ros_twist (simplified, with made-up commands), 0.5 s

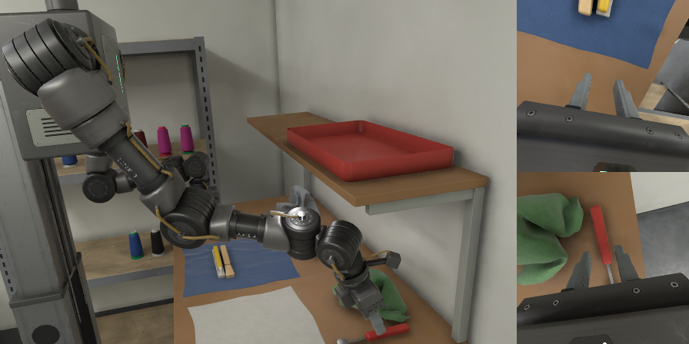R 609 -372 44, 37 0 -93, -1 -100 0, 37. L 310 206 67, 0 0 -100, -100 2 0, 35. Base. Camera 258 -959 592, 20 93 -30, 97 -23 -7

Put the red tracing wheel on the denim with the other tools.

right_twist: {linear: {x: 0.008, y: 0.001, z: -0.024}, angular: {x: 0.00, y: 0.12, z: 0.00}}
right_gripper: {position: 0.034}
left_twist: {linear: {x: 0.000, y: 0.000, z: 0.000}, angular: {x: 0.00, y: 0.00, z: 0.00}}
left_gripper: {position: 0.035}
cmd_vel: {linear: {x: 0.000, y: 0.000}, angular: {z: 0.000}}
